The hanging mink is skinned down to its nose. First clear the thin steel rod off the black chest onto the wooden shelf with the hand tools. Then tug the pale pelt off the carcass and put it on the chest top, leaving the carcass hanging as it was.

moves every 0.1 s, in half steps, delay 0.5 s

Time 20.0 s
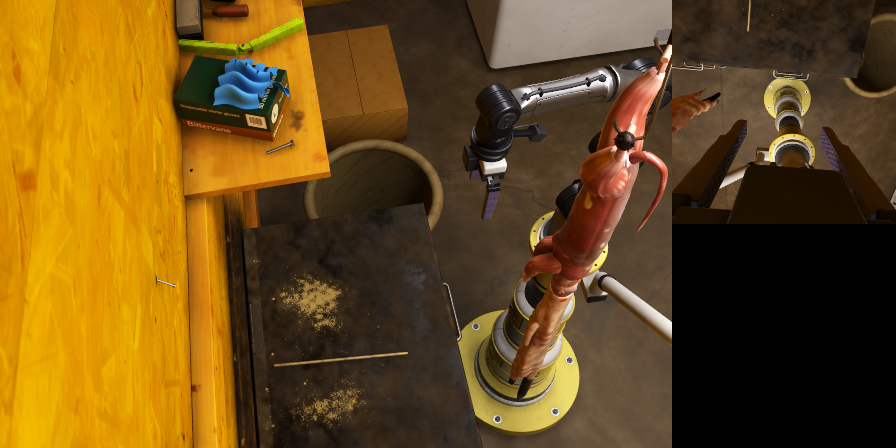C558 R553782432500600500487500599080e619737455

hold
R493510495498500502500
R481524488499500506493
R465544479499502513500
R453562472498502519488
R444570468499502523500
R439574466497502523483
R439576464497500523500
R439576464497500523490
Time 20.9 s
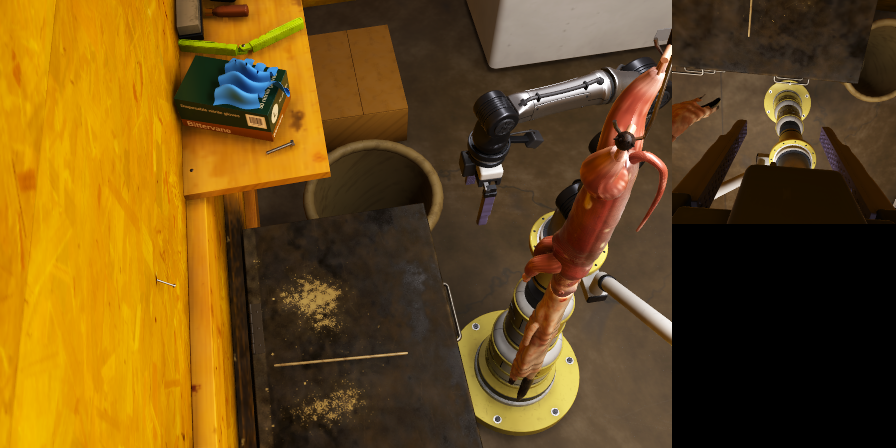C558 R548788429495600499487500599080e619737455

R439576464497502525500
R438576463497502525495
R438576463497502523500
R437576465497502523495
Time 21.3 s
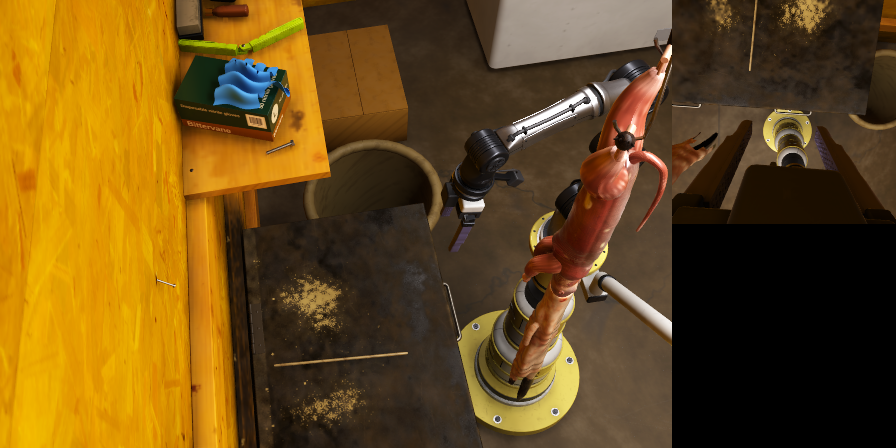C558 R536804422479598498488499599063e615738454

R437576465497502525500
R439576464495502526495
R439576464495502526500
R439574464497500523496
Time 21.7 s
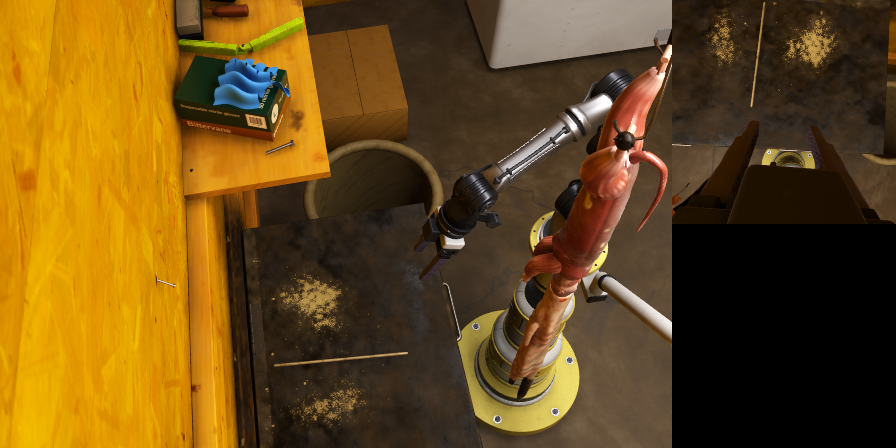C558 R522820414462592497490499599054e607739449

R441574464497500521500
R443576464497502521497
R443578466498502519500
R446580467498500517500
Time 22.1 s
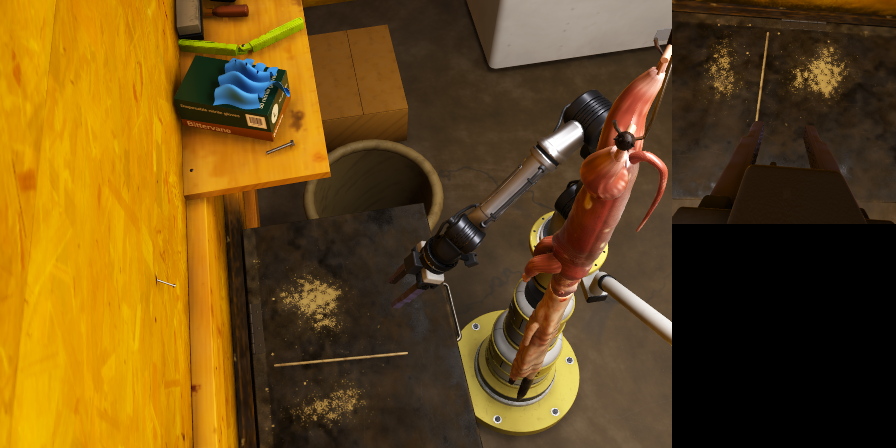C558 R508837406446584496492499600044e594745441

R450578470499500513500
R456574475
R465562479499500504500
R475546487
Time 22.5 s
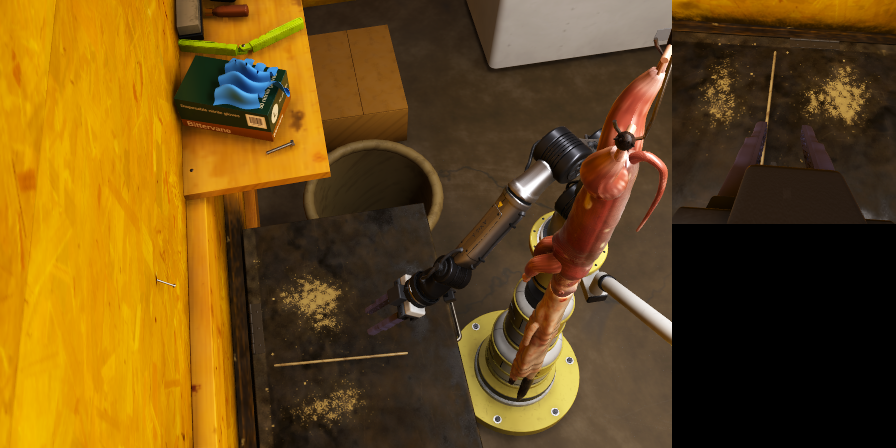C558 R496855398434575495492500600037e583760432

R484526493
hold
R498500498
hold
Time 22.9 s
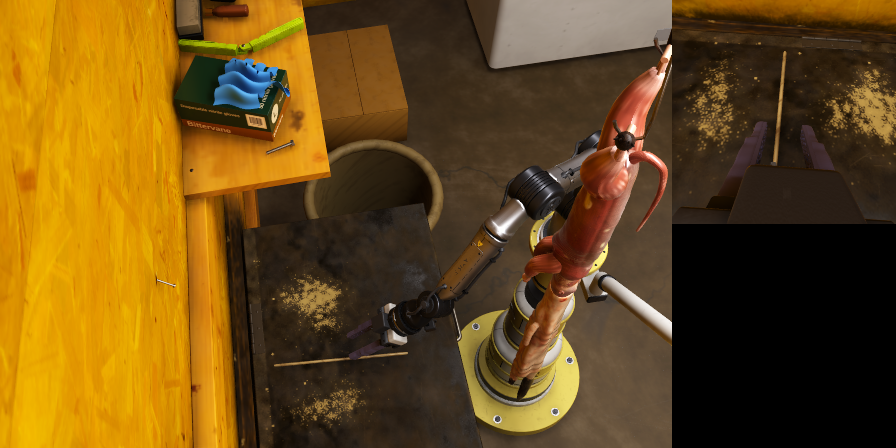C558 R487871393430571495492500600037e575776426

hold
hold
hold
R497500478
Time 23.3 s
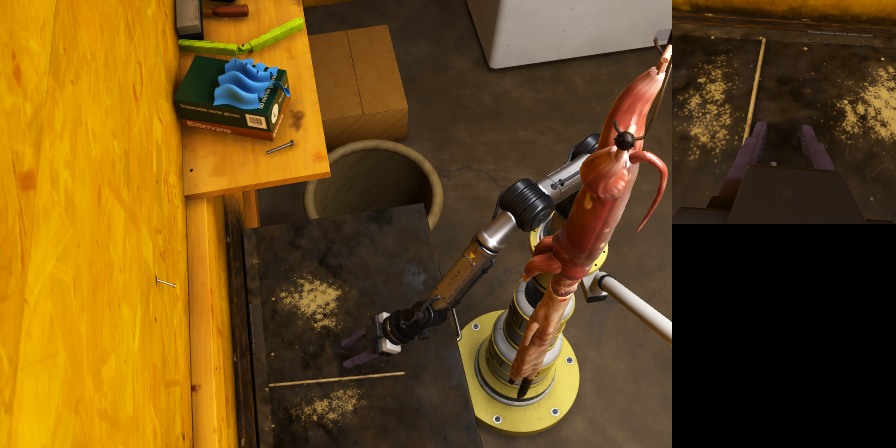C558 R485874392430571495492500600037e573780425

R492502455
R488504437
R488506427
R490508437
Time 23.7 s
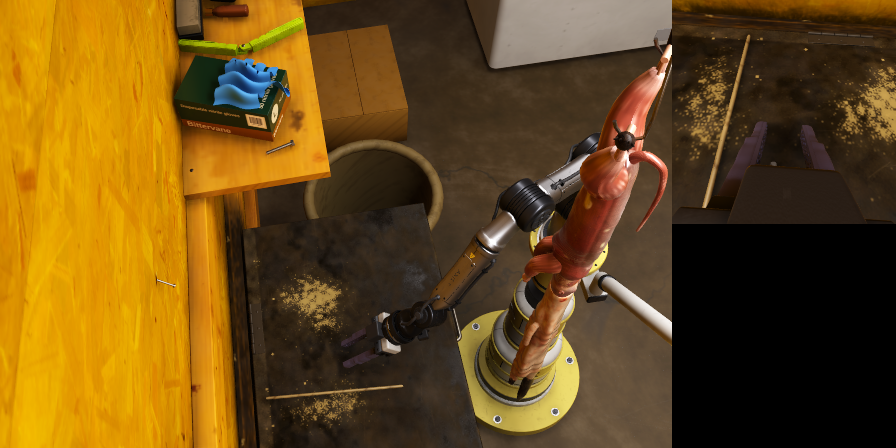C558 R485874391430571495492500600037e573780425

R492508455
R495504477
hold
hold
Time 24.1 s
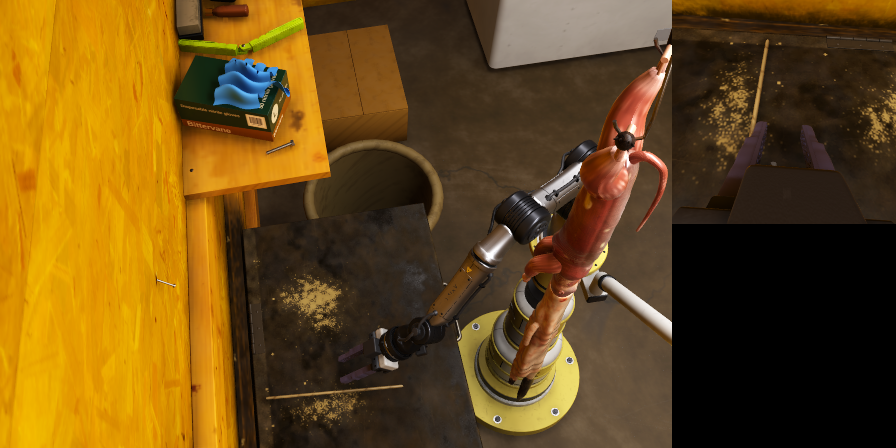C558 R483875379430571495493500600037e569783417

hold
R500502500
R500508500
R500510500
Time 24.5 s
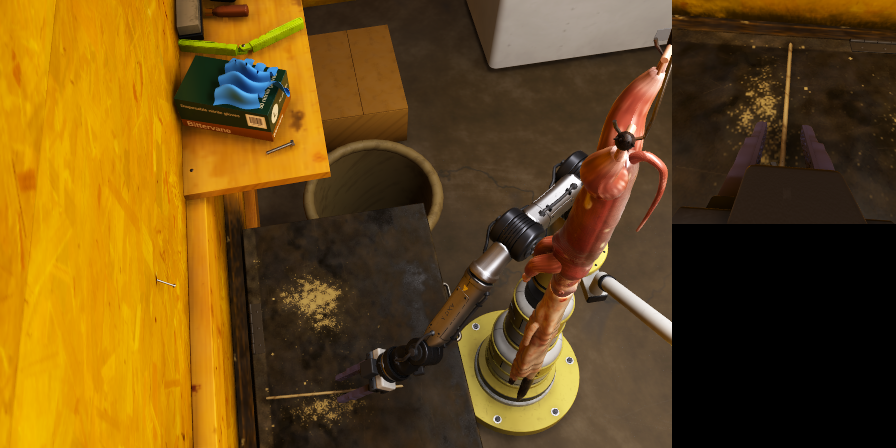C558 R481876372430571495492500600037e568785412

R500510500
R500510500
R500512500
R500510500
R500510502
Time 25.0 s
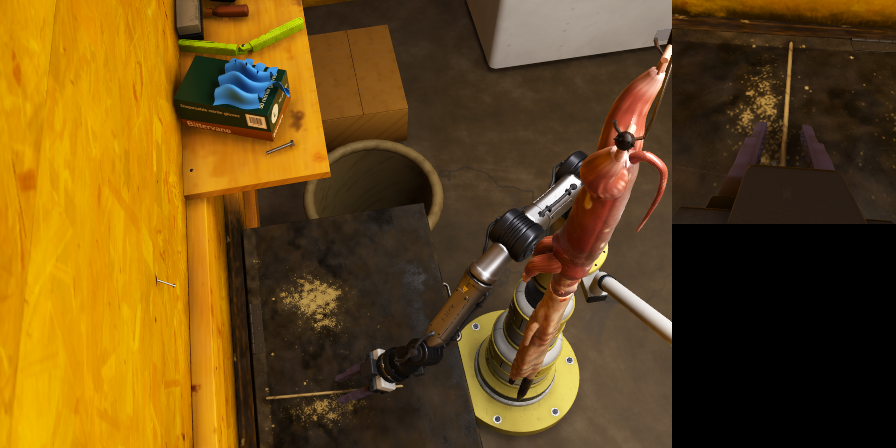C558 R481877372430571495492500600037e568786412

R500510500
R500510500
R500500500
hold
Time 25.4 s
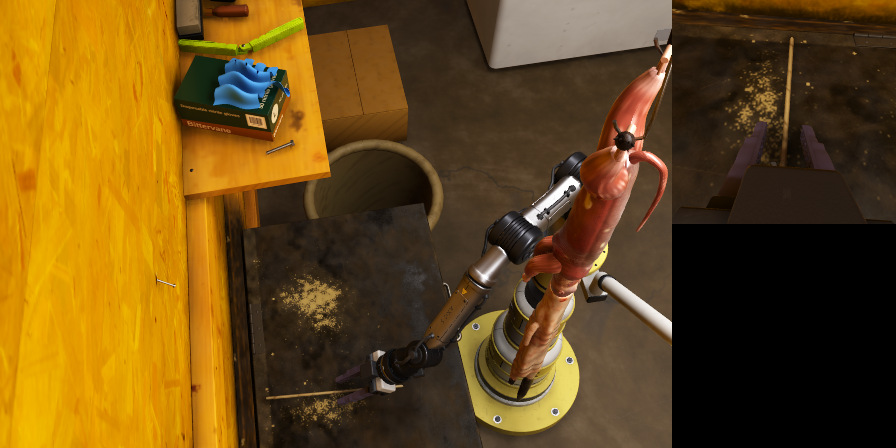C558 R481879372430571495492500600037e567787412

hold
R500500500
hold
hold
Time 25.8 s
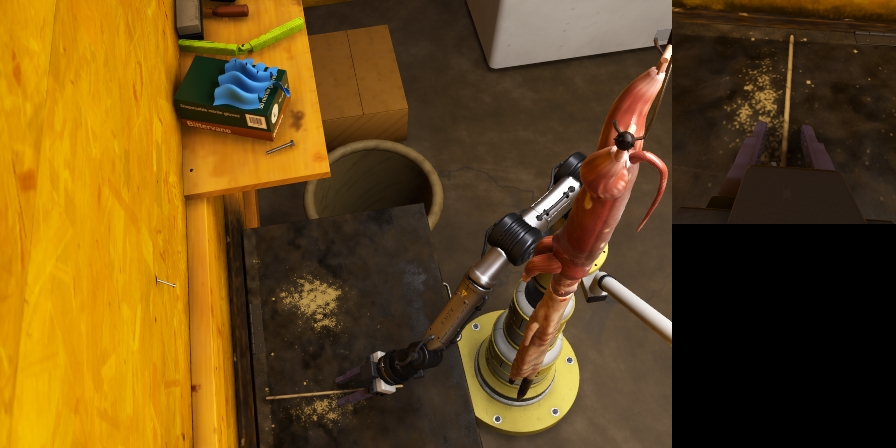C558 R481880372429571495492500600037e567788412

R500500500500500500463
hold
hold
hold
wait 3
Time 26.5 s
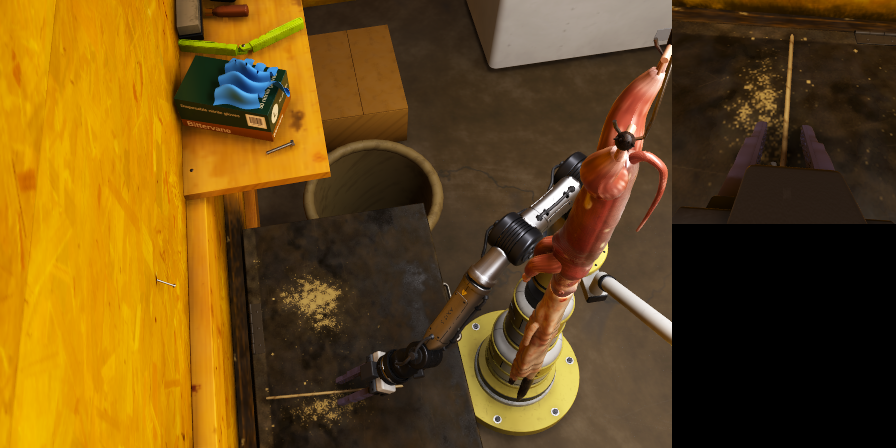C558 R481880372430571495492500600025e567788412

R500500500500500500500
hold
hold
R502478502
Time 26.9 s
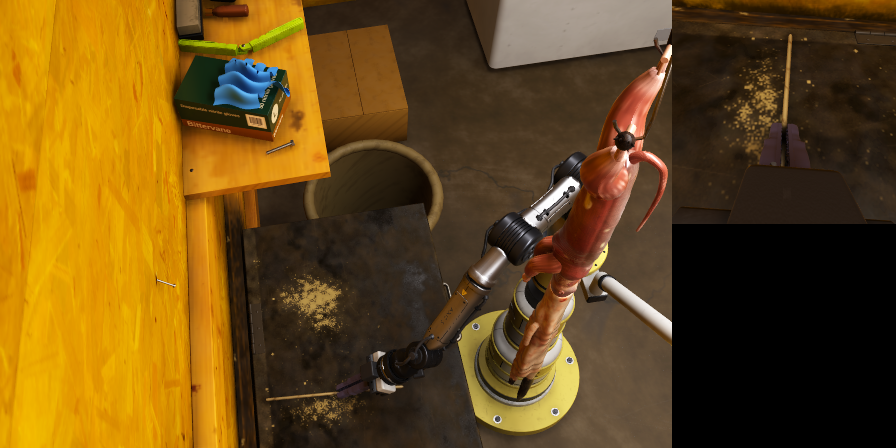C558 R481880372430571494492500600005e567788412

R504452501
R505422505
R507404513
R511396522500498500500
R515398531
R517400541
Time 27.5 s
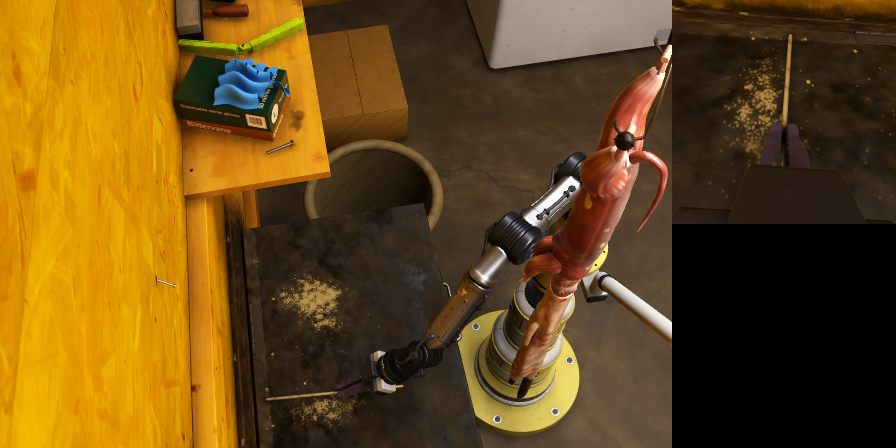C558 R482877373429571494492500600005e569784413

R518402545500498500500
R519404547
R521404547
R519402547502498500500
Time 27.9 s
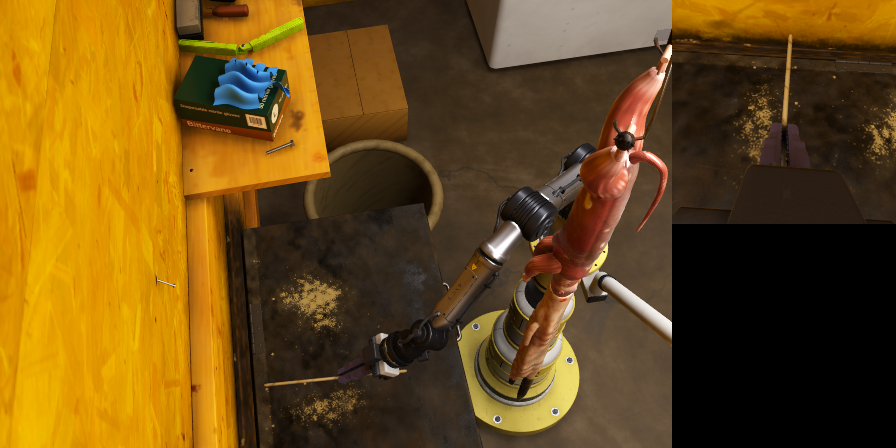C558 R484856376430571493491500600005e575768420

R517402547
R517404547500498500500
R515402548
R513402548
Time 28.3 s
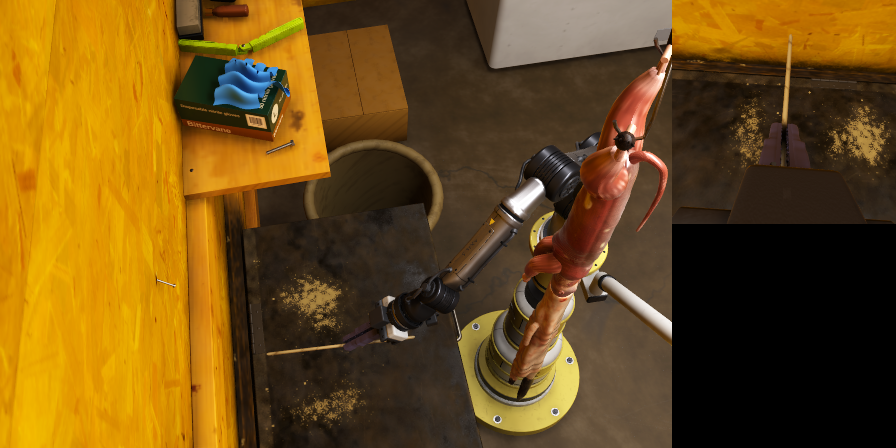C558 R488834386430571492490500599005e585754431

R508402547502498500500
R507402548
R505400548
R503400549
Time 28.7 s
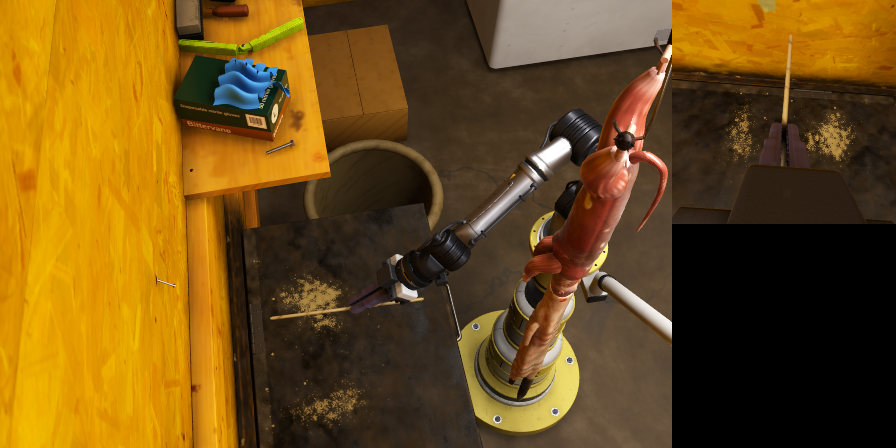C558 R492813397430571491488500599005e596745441

R498402548
R496402548
R494402548
R492406547
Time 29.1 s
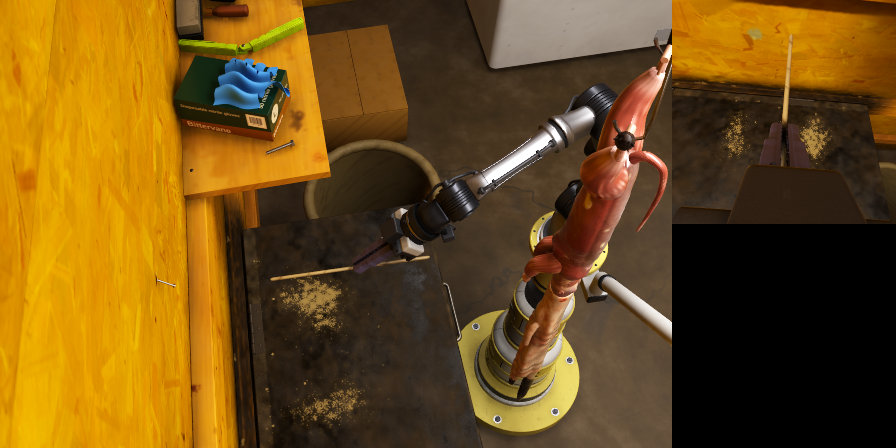C558 R495791407430571491487500599005e603740448

R493414543
R493434532500500502500
R495456522
R496478511
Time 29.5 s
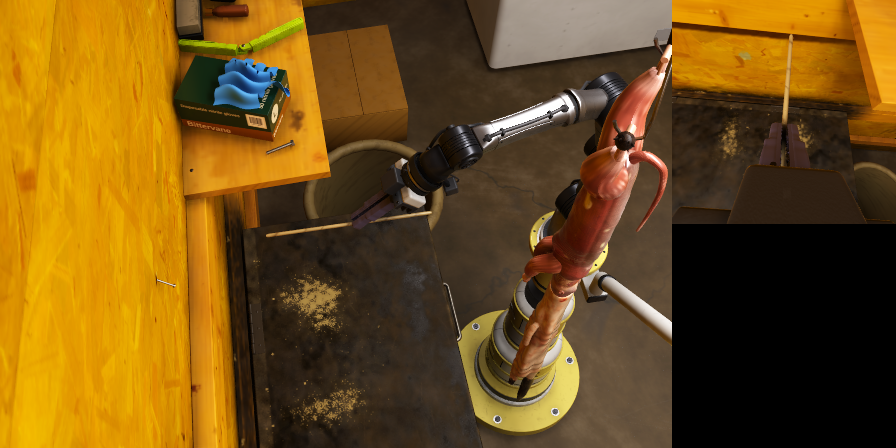C558 R494769418430571491487500599005e604739450

hold
hold
hold
R484504512
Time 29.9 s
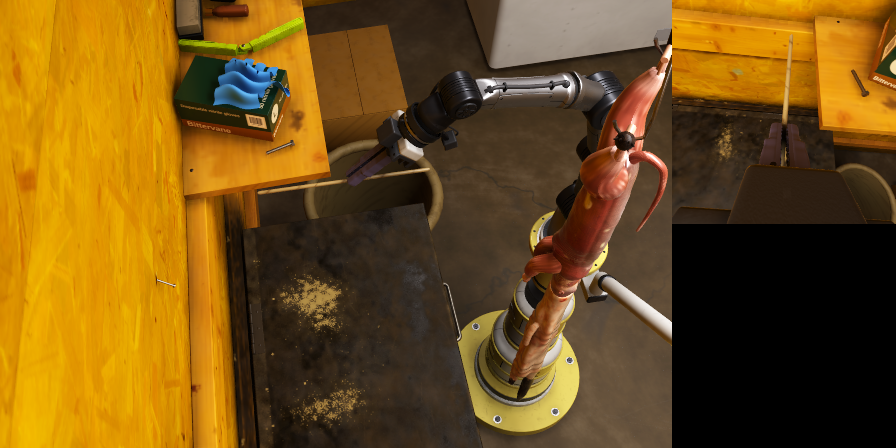C558 R493752426430571491486500599005e600739450

R466510524
R449516536
R434518545
R425522551
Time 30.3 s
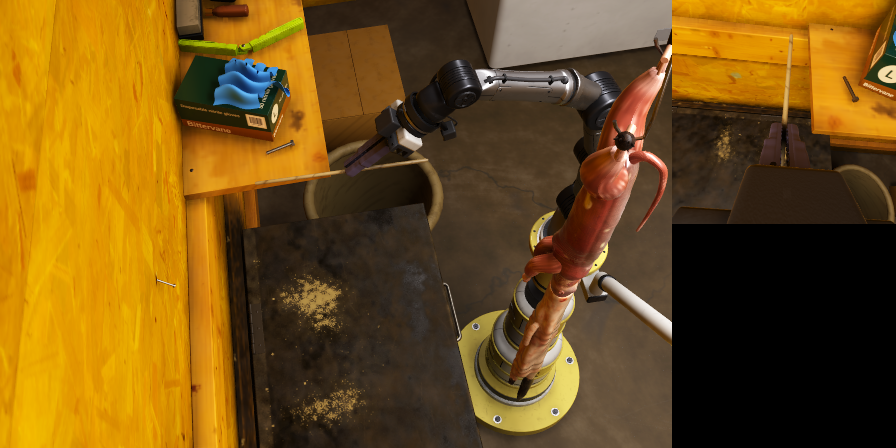C558 R493751427430571491487500599005e600739450

R421526550
R425532539
R432536525
R449530511
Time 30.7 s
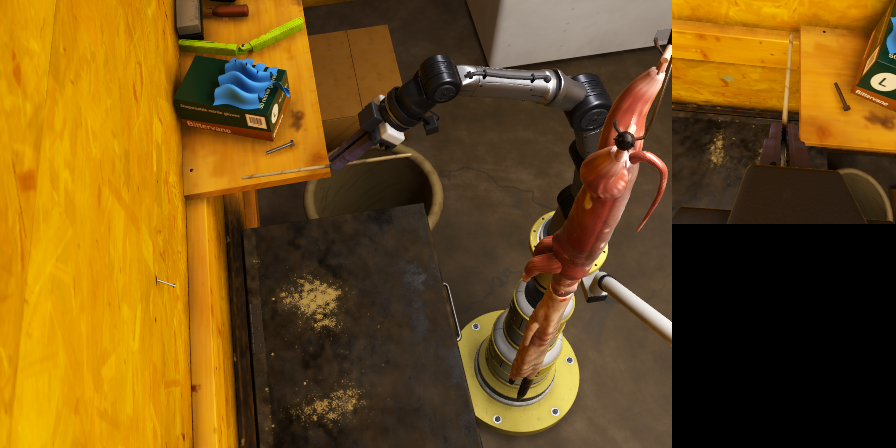C558 R482754435430571491487500599005e591741450

R466522502
R484510500
R496504499
hold
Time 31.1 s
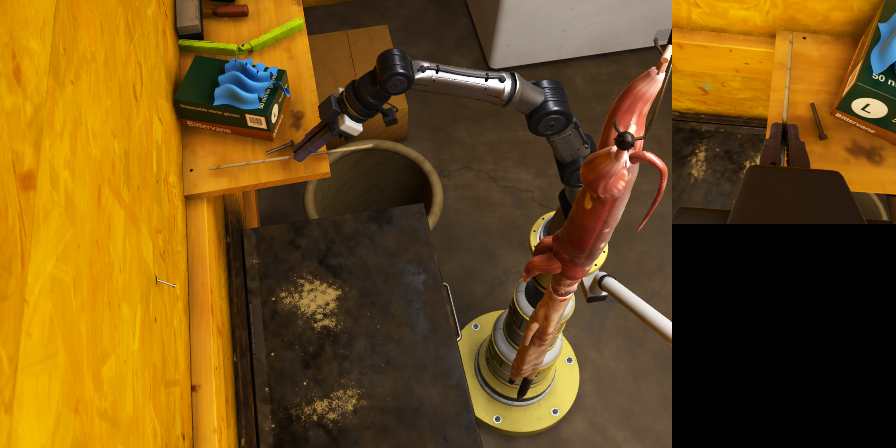C558 R466761443430571491487500599005e576746452

hold
R500500500
R500504500
R500508500
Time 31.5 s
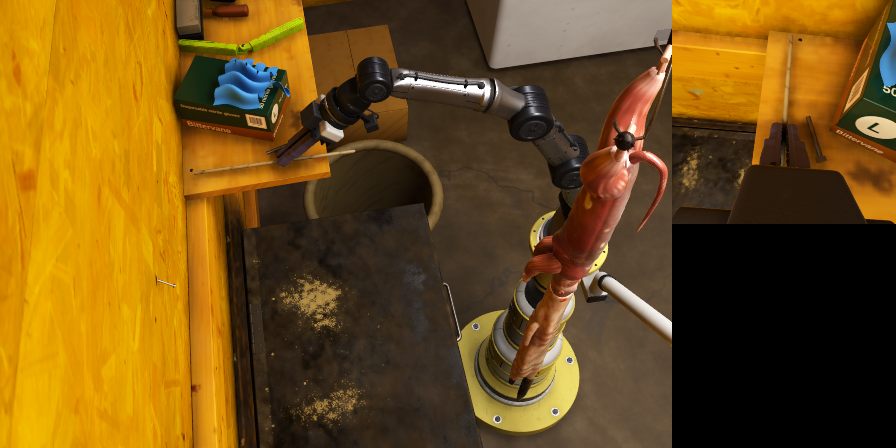C558 R461764444430571491487500599005e572748452

R500508500
R500510500
R500510500
R500508500
R500512500
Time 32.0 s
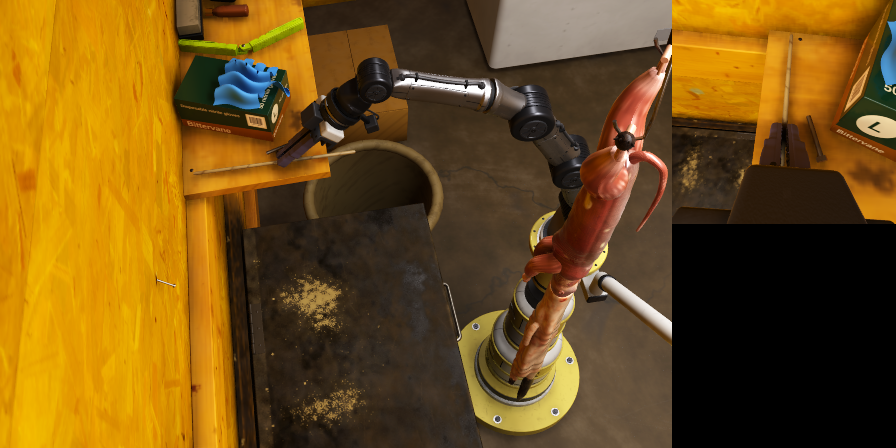C558 R461765444430571491487500599005e573748452

R500500500
hold
hold
hold
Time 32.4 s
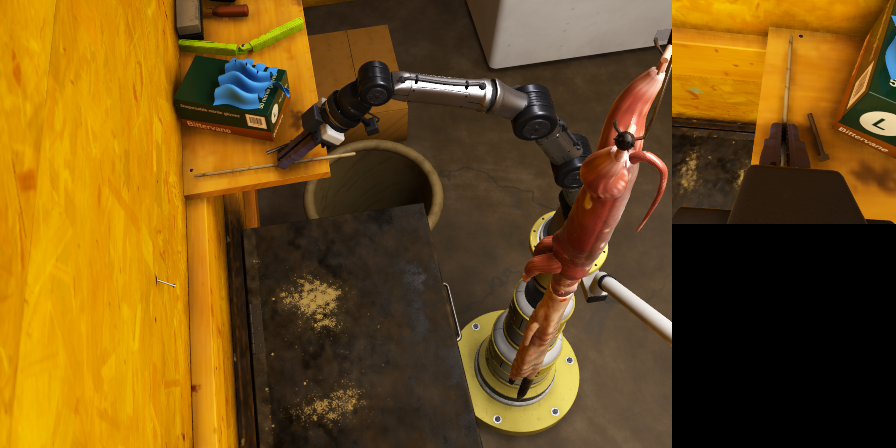C558 R461766444429570491487500599005e574747452

hold
hold
R500500500500500498517
hold
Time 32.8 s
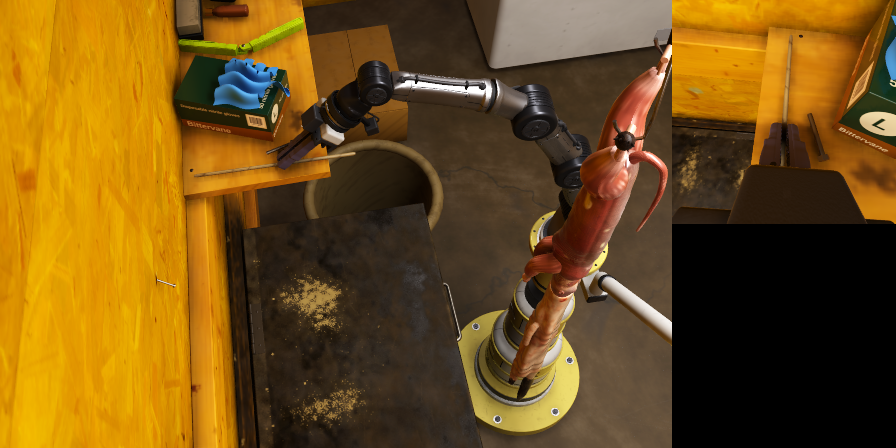C558 R461766444430570491487500599005e574747452

hold
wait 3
R513484501
R530468504
R557460508
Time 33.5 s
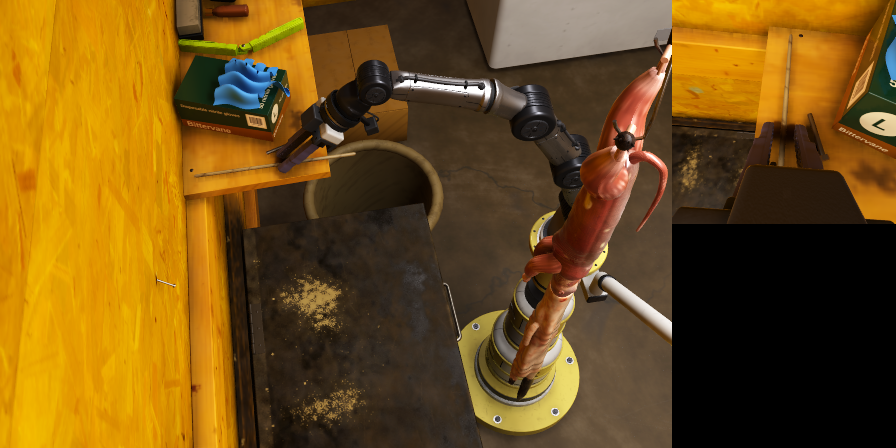C558 R461766444430571491487500599022e573748452

R580468509500498500504
R594474506498494502500
R598484499497490505513
R599496486495480507500
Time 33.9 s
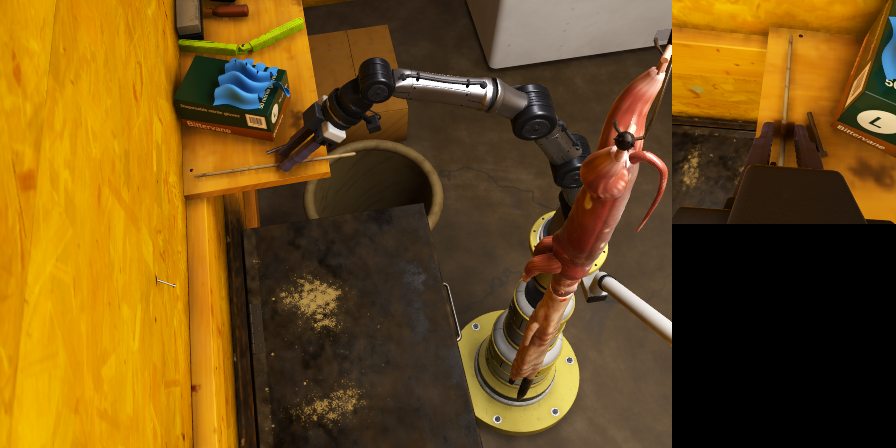C558 R464762444430571491487500599022e575746452

R597508474496472509511
R593512469494470512500
R593512465492468512510
R593514465492466512500
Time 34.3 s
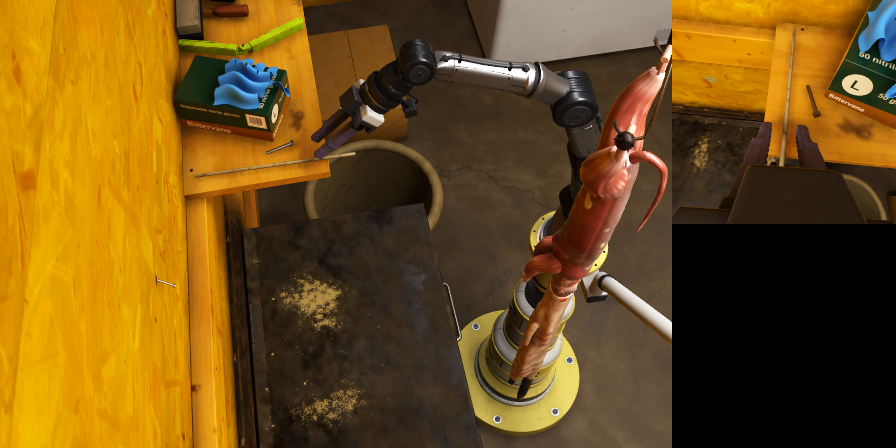C558 R484756445429569487483501598036e596739454

R590514463492466512509
R590516462492466512500
R589516458492466512507
R587516456492466512500
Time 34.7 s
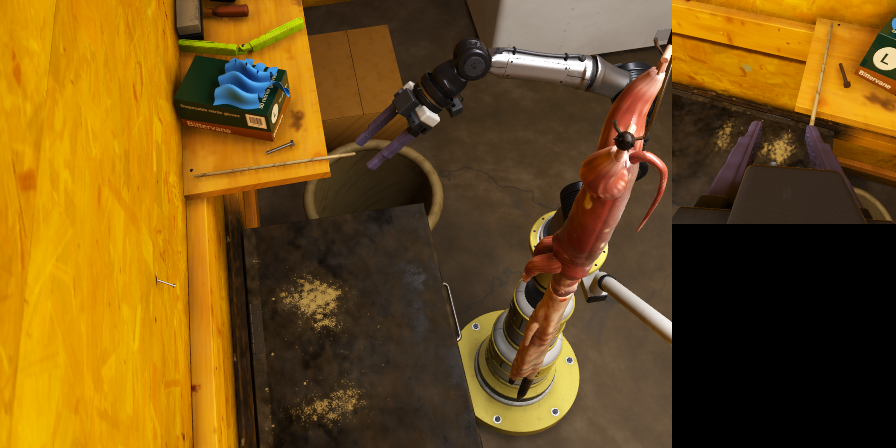C558 R505759438428561468461502592057e620738453

R584516455492466510504
R581518451490466508500
R581518449488468509500
R578520448488468509500
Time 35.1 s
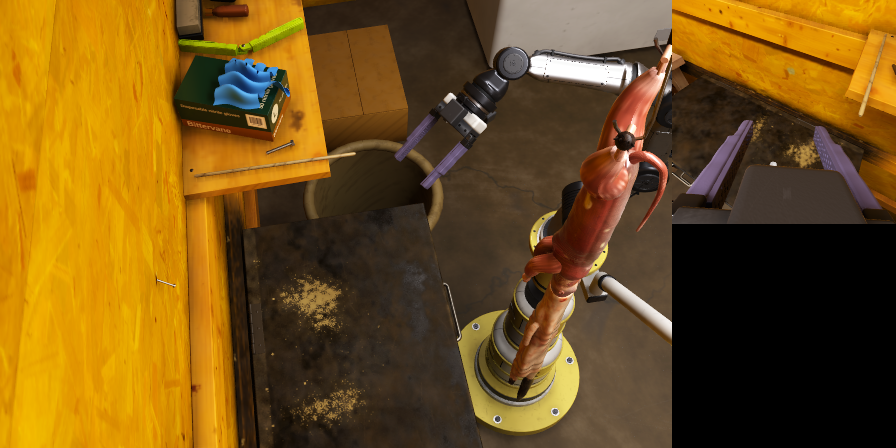C558 R525762430433552447439503579073e637742449

R576520446487466507503
R574522445487466507500
R573522441487466507500
R571522441487466505500
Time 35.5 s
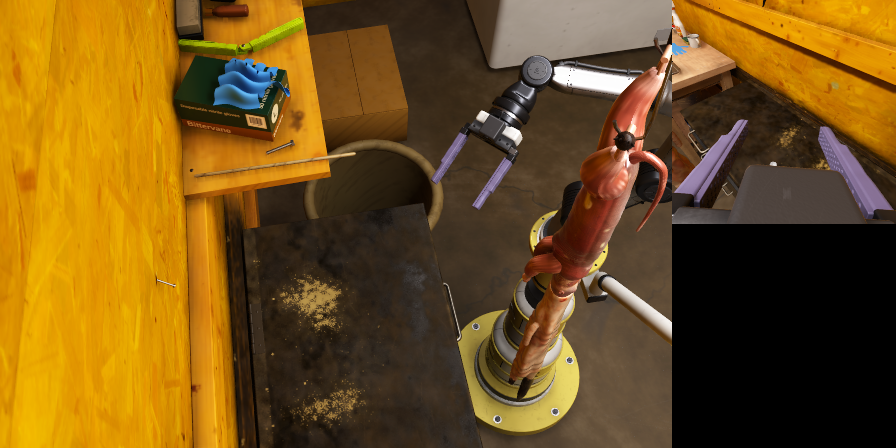C558 R543766419445541428421502561077e647746444

R571522443487466505500
R568520446487470505500
R561518452489472505500
R547514463491478504500
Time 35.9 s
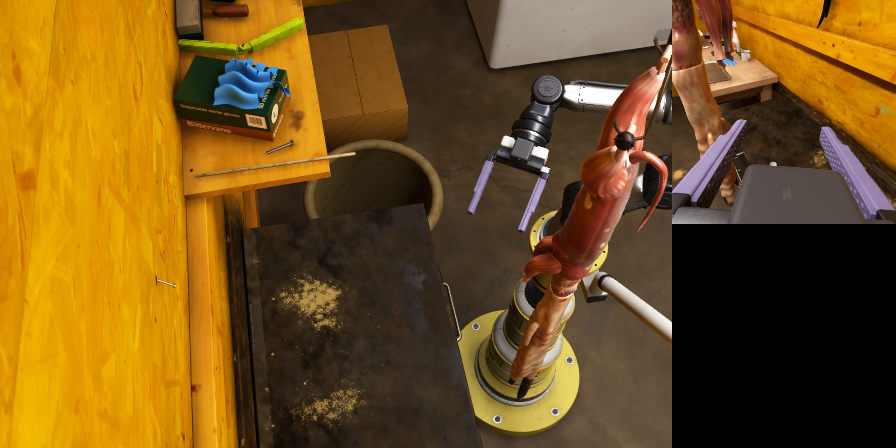C558 R559771406463530412408502540080e654750444

R531510475495484503500
R516506488
hold
R500500500
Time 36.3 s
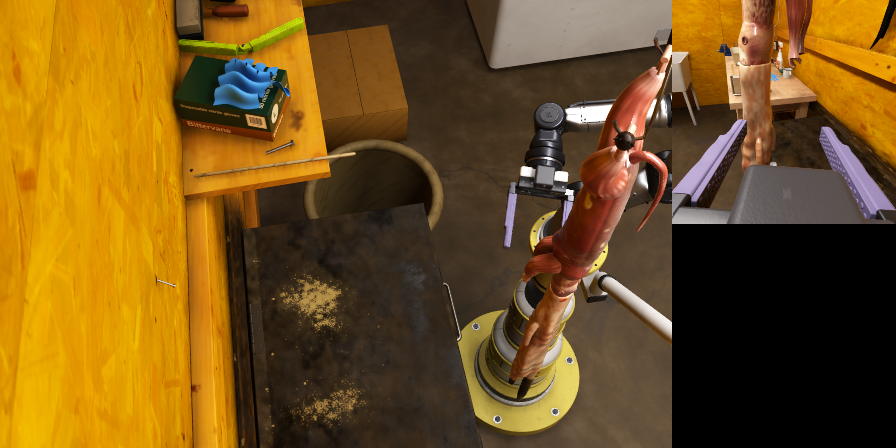C558 R574775394483520403401501517080e657752452

hold
R500500498498500500500
R498500484
R499502467498500498495
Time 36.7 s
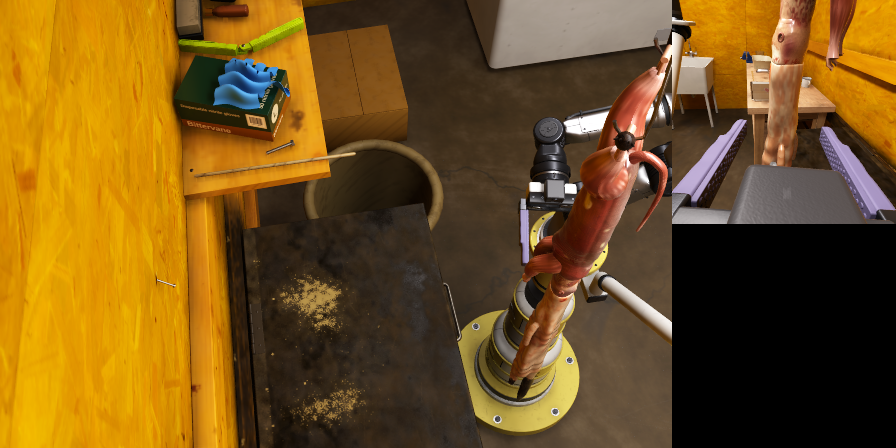C558 R579777391490517402401500510080e657753455

R497502449496500499500
R494502436494500501497
R493504432492500502500
R494504438
R497504451496500501500
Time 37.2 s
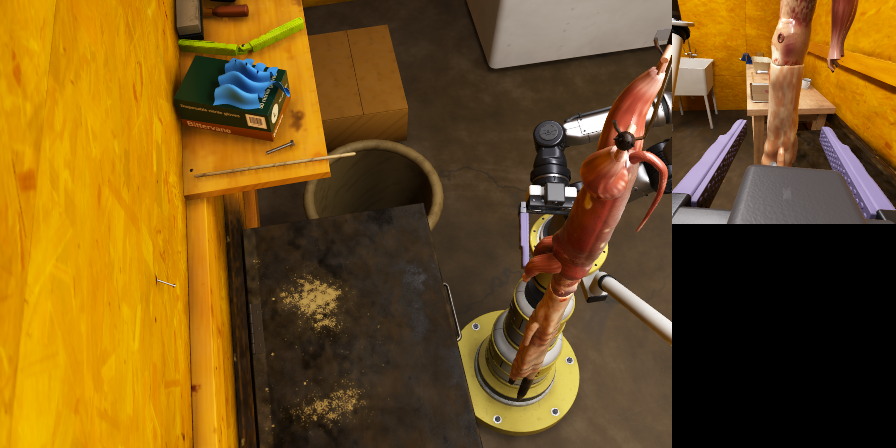C558 R578777387490516402400500510075e655753460

R498502466496500501460
R498500484498502500460
R499500496500502500460
R500500500500500500460
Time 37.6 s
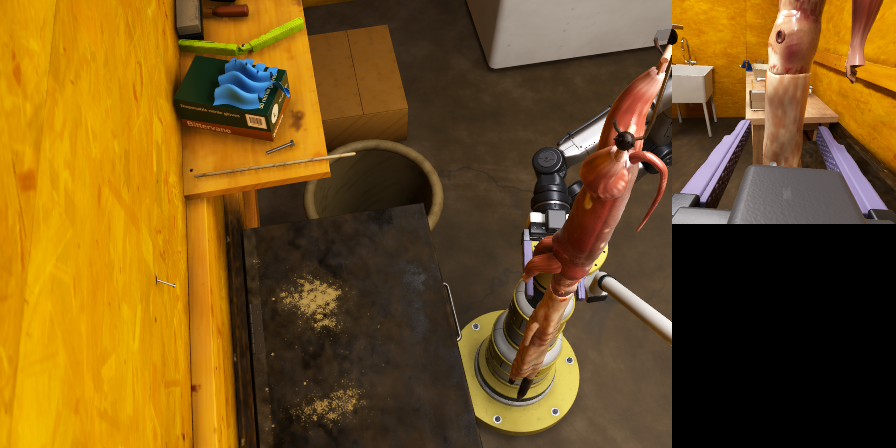C558 R577777373490512401400500510072e644751470

R500500500500500500490
R500500500500500500493
R500500500500500500493
R500500500500500500490
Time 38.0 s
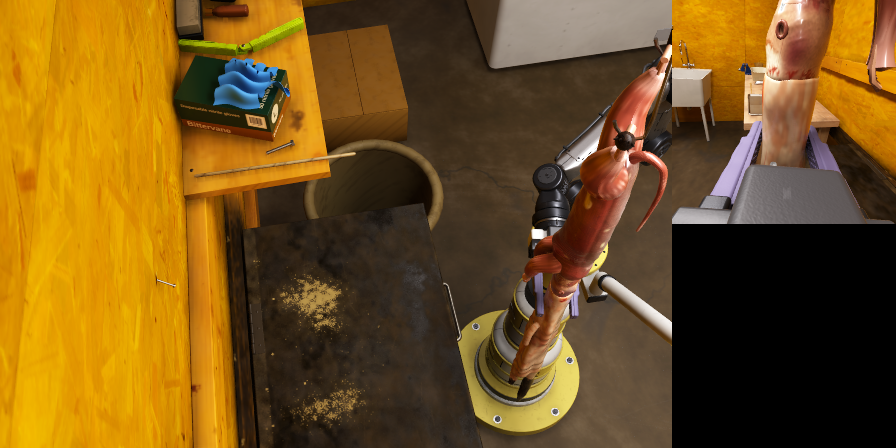C558 R577778369490510401401500510029e640750472

R500500500500500500495
hold
hold
hold
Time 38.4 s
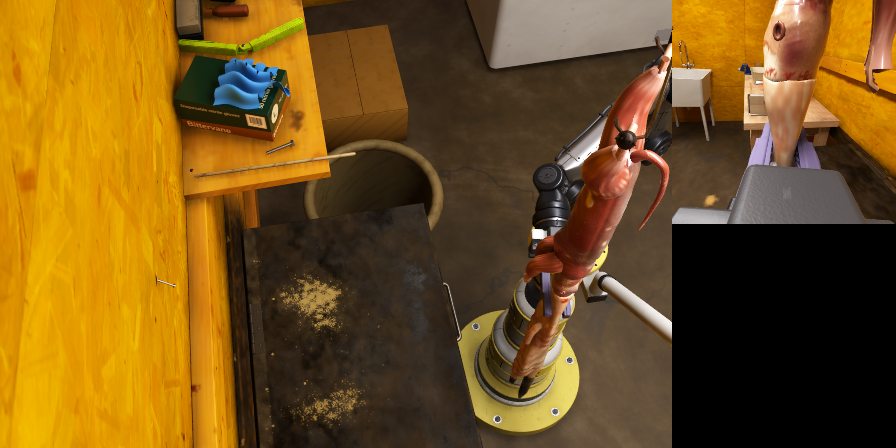C558 R577778369490510401401500510005e640750472

R500502500499500494500
R500500498496504462500
R499500494492508426500
R499500494491510404500
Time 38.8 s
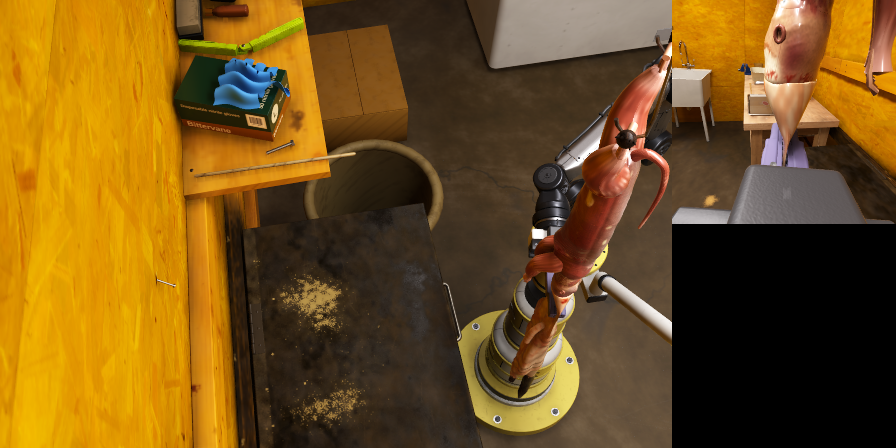C558 R577778369490510401401500510003e640750472

R499500494489510394500
R499502494488510392500
R499504494491512393500
R499506494501514403500
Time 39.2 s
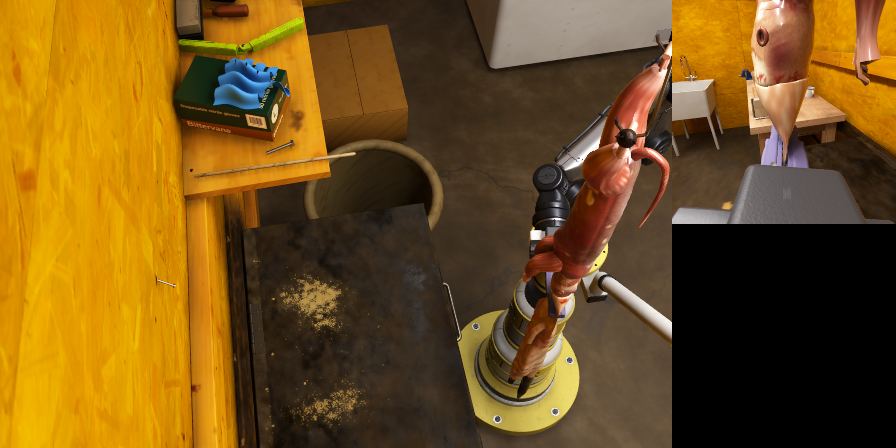C558 R577778368490510401405528513003e639749471

R499510494512512417500
R499514494518512422500
R499516494518516426500
R499518494519520428500
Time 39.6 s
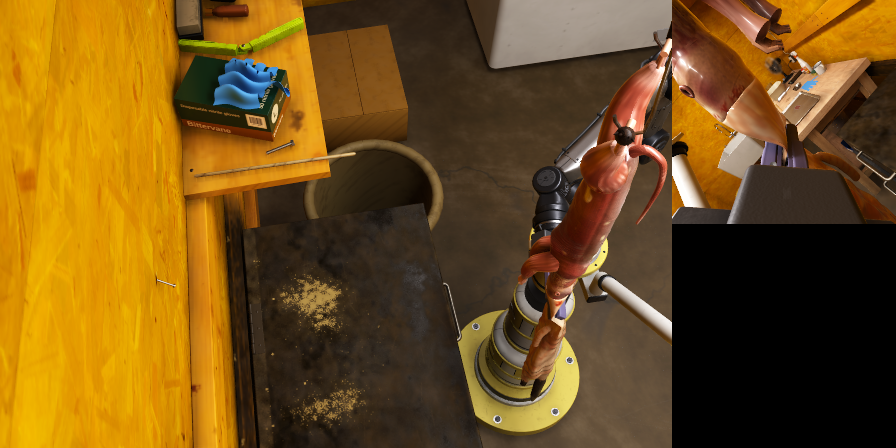C558 R577777367489510401455588514003e638746471

R499520496519522428500
R499516496518524433500
R499518496518528434500
R499522496519528436500
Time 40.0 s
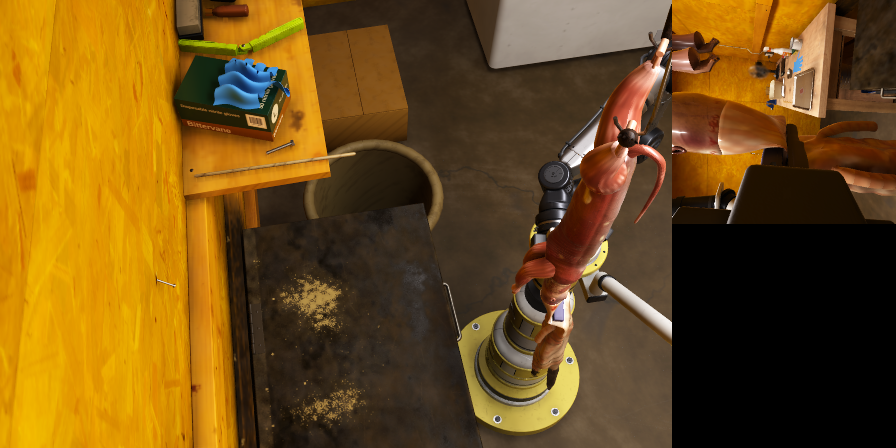C558 R577777366489525404513596524003e637743472

R499530496518528441500
R499542494519528447500
R501558494518520461500
R503570493514508479500
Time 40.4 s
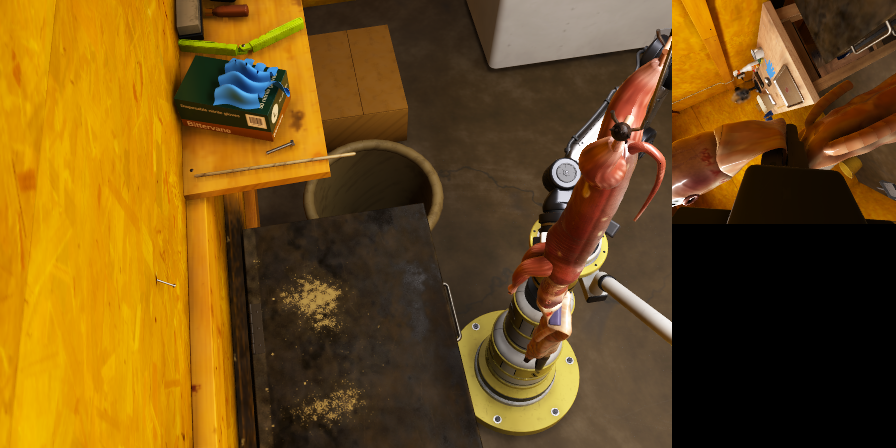C558 R576779365489542410562574527003e634741473

R503570495
R503584497
R502566500
R500556500
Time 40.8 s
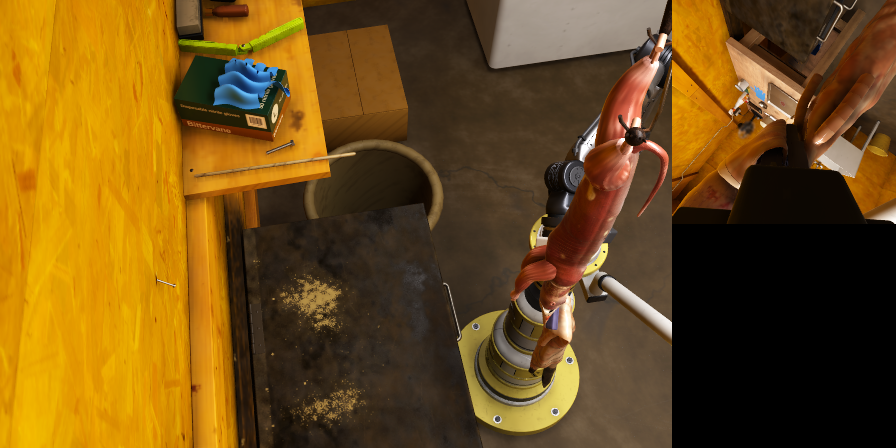C558 R576783364489555417587546518003e630740471

R502554502
R502540500
R502536502
hold
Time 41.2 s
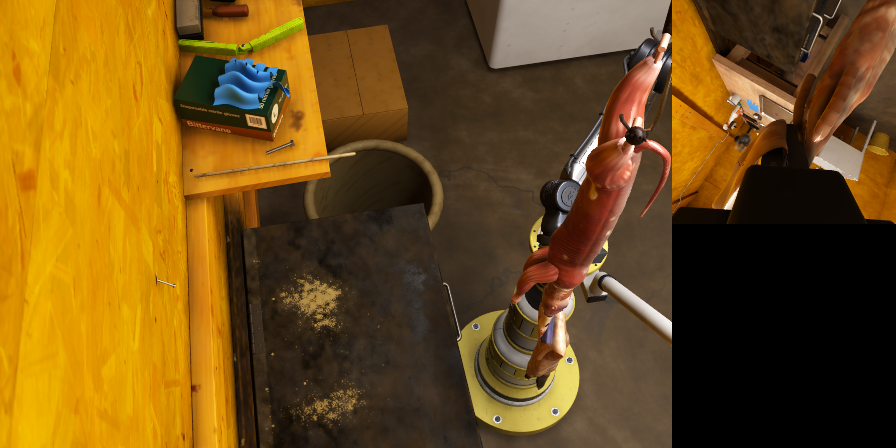C558 R576794363490556418588543518003e627739468

hold
hold
R504526499501480524511
R502520500500462553500
